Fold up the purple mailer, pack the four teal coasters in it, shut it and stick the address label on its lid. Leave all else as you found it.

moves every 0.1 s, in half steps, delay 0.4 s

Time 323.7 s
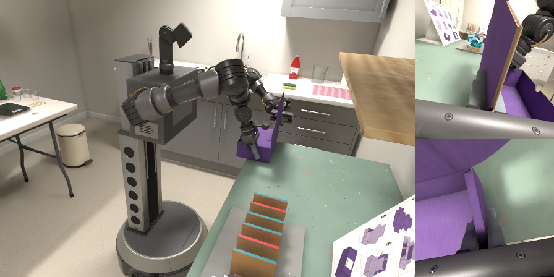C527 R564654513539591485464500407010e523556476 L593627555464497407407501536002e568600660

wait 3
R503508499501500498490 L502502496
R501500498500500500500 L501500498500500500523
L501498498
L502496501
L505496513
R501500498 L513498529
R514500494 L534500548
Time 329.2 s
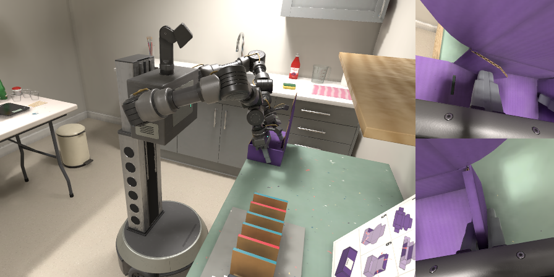C527 R575654508537591485463500407009e523559473 L598646552536574444457460419000e569570652

L452464543511470559500e484474510
L448464542512470557500
L436472540510478547500
L421482539509484536500
L405498536506492523500
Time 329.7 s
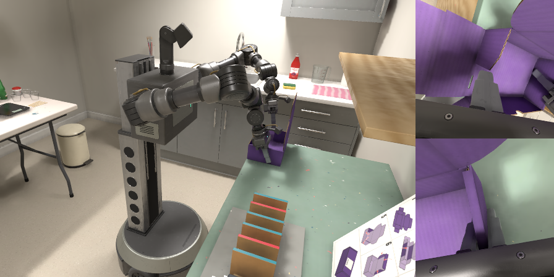C527 R575654508537591485463499407009e523559473 L588637569502586449488450414000e562563661

L403514530503498513500e473514547
L435546519503502508500e491520522
L472570506e512530499
L508572497501502507500e522530486
L534556494500502509500
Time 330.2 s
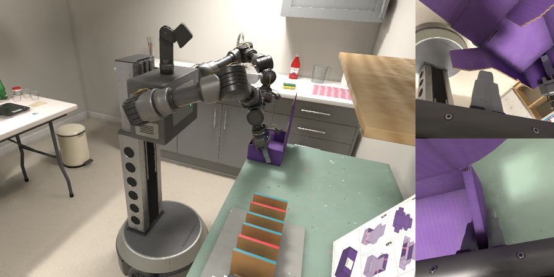C527 R575654508537591484463499407009e523559473 L570632578482587454517456412000e557564669

L561532494498502508500
L579514490498502508500
L583514476498502508500
L575514465501500507500
L555510451501498503500
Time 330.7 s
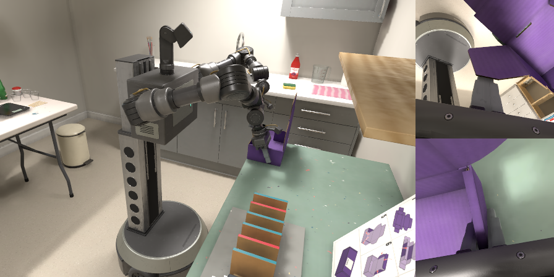C527 R575654508537591484463499407009e524559473 L566647580475585455518458411000e560571668

L528498438502498496500
L500492433505498489500e518480446
L480492437508498488500e512476453
L467494446507498490500e509480460
L459494457507498495500
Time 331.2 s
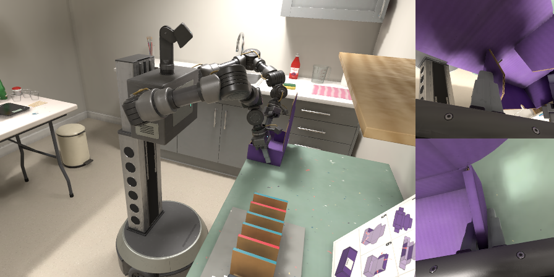C527 R575654508537591484462499407009e523559474 L583649573470584454520458411000e567571656

L459496475504500497500
L462498490501500498500
L479500498
L493500501
hold
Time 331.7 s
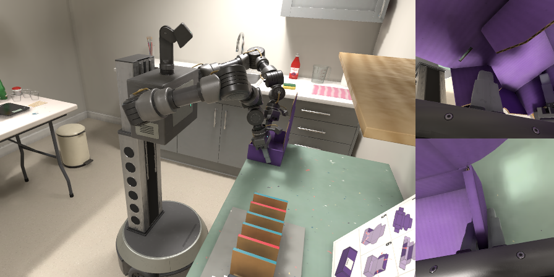C527 R575654508537592484463499407009e523559474 L578647558478588459518462409000e571566643

L503500504500502500500
L525500526496506498500
L550498549492510494500
L562498564488512492500
L564502569487514489500e479508556
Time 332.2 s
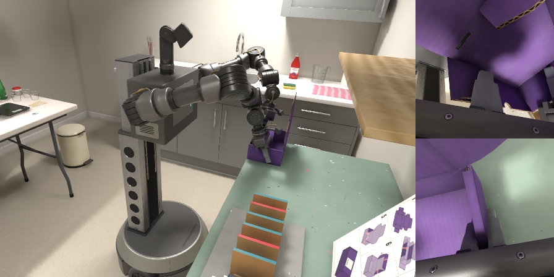C527 R575654508537592485464499407009e523559473 L573647557479589459517463409000e571566644

L562504577487516485500e474506557
L563506585486520478500e472522566
L564508592486522475500e472534566
L563512593486524475500
L559522585487522476500e478532545
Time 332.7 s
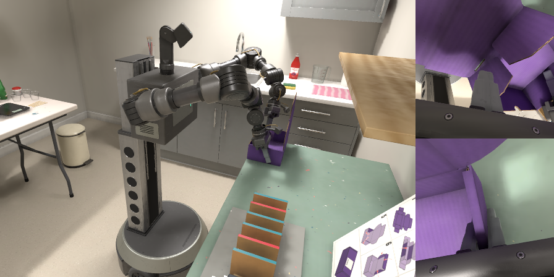C527 R575654508537592485463499407009e523559473 L585646570480587454506455411000e567568655

L551536574490518479500e486538533
L533564554495510488500e496540518
L517582529498504495500e505538503
L498568490e511530492
L486540460500500500500e512516488
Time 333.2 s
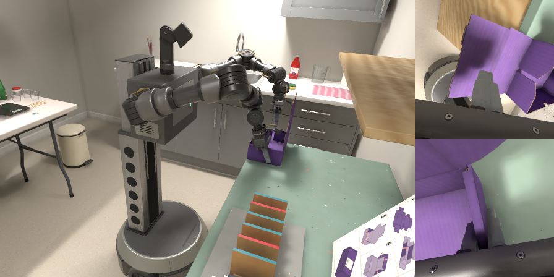C527 R575654508537592485463499407009e523559473 L602650596489583446476445420000e559578672

L486516464
hold
hold
hold
L502474487
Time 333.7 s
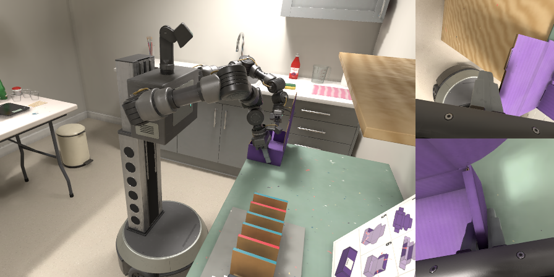C527 R575654508537592485463499407009e523559473 L604665598490582444471444422000e561584670

L501446476
L495434469500502500500
L490436466
L486436460499498497500
L483440454499496493525
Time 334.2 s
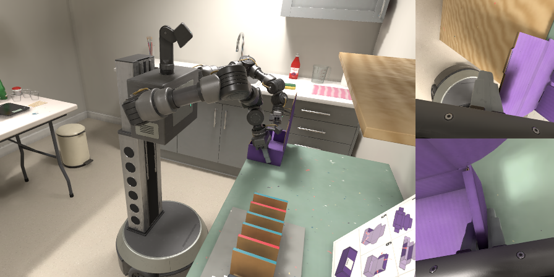C527 R575654508537592484463499407009e523559473 L604664595490582444471444422000e561583670

L483446454500492487500
L485452457503490481540e492470498
L485458457509490478534
L486460455516490477530
L487462449521492475500
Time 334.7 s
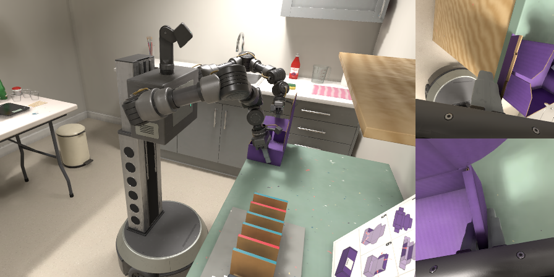C527 R575654508537592485463499407009e523559473 L600645584495582443470445422009e560575669

L491466442524494474507
L492478434524494474500
L496490431523496476507
L497512434524498478500
L499532444524498483500
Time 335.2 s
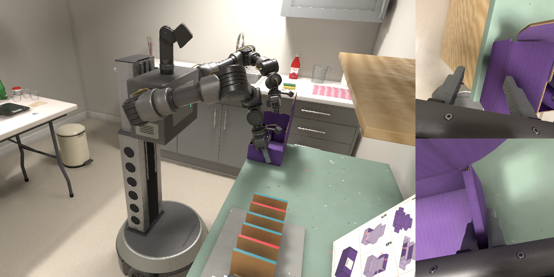C527 R575654508537592485463500407009e523559473 L596634572518588455467463413065e563562658

L502544461525500486500e514484389
L502550479523500489492e511494405
L501554494517500493500
L503556504511500496476
L505550513507498499500
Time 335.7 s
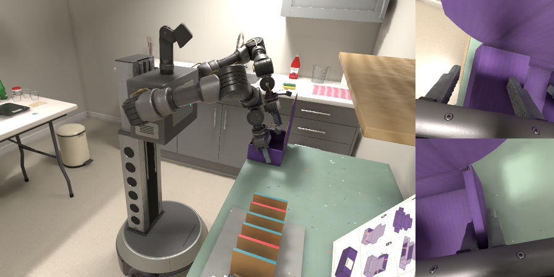C527 R575654508537592484463499407009e523559474 L595634557536590474465488407072e568553633

L507540517503500504471
L508528520497500505500
L506516519494500504463
L506510514
hold
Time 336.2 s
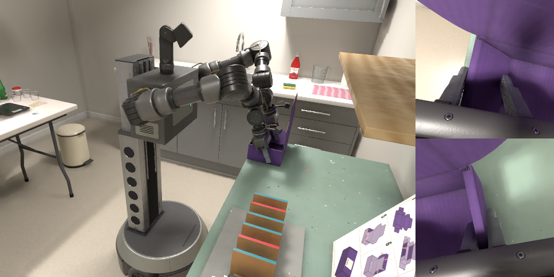C527 R575654508537592484463499407009e524559473 L596648556542590488465504407043e572557619

hold
L505508509
L505508509506498501500
hold
L504508506
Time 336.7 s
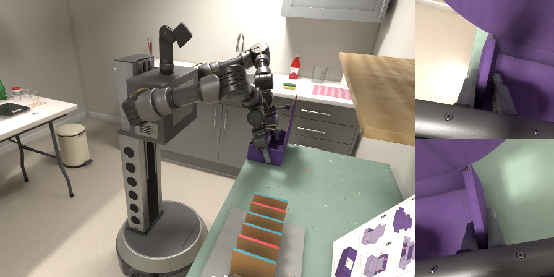C527 R575654508537592485463500407009e524559473 L596650558540590483464498407021e572559625

hold
hold
hold
hold
hold
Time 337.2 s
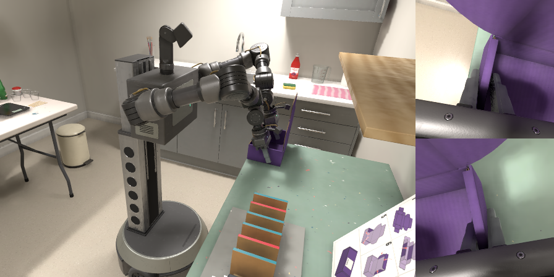C527 R575654508537592485463499407009e524559473 L597649559539590483464498407017e572559625

hold
hold
L500518500502500501497
L500530500
L500540500
